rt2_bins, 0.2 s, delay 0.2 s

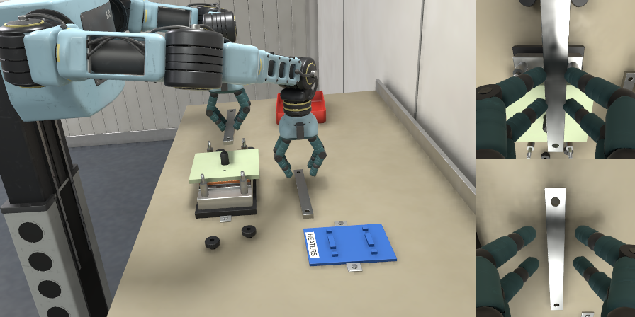R 519 -35 43, 0 0 -100, 100 2 0, 37, tips 18 -26 131, 19 26 131, -19 27 131, -19 -26 131. L 364 53 133, 0 0 -100, 100 0 0, 16, tips 19 16 130, 19 -16 130, -19 -16 130, -19 16 130. Base. Camera 459 -1001 530, -7 90 -42, 99 4 -9

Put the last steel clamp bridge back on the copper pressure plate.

0 128 128 128 128 128 128 171 128 128 128 128 128 128 128 128 128 128 128 128 116 106 122 128 128 128 252 128 128 128 128 128 128 128 128 128 128 128 128 128 128 128
